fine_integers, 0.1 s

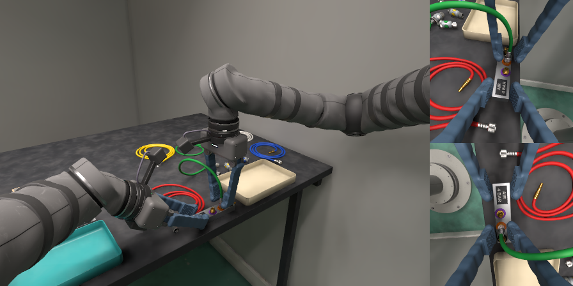R 468 -264 44, 0 -1 -100, 96 -29 0, 19. L 499 -201 23, -30 -75 -59, -93 38 0, 27. Camera 234 183 396, 46 -80 -39, -86 -50 1
46846,-26420,4441,25152,18750,-84,1901,49910,-20125,2317,12688,-18935,6510,2657

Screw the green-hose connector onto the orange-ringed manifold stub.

46848,-26418,3797,23573,20704,-73,1900,49889,-20130,2355,12687,-18940,6512,21
